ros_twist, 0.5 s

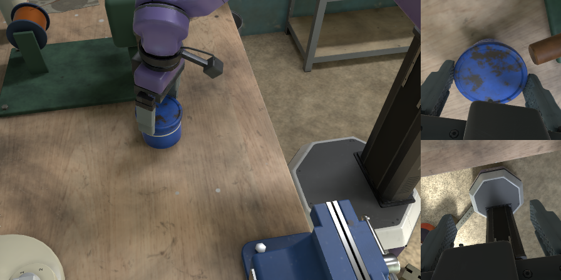R 424 -12 284, 0 0 -100, 0 -100 0, 94. L 658 206 74, 12 -8 -99, -52 -85 0, 88. Camera 645 738 601, -10 -64 -76, -99 17 -1

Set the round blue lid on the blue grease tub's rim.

right_twist: {linear: {x: 0.000, y: 0.000, z: 0.000}, angular: {x: 0.00, y: 0.00, z: 0.00}}
right_gripper: {position: 0.094}
left_twist: {linear: {x: 0.005, y: -0.003, z: -0.011}, angular: {x: 0.12, y: 0.21, z: 0.00}}
left_gripper: {position: 0.078}
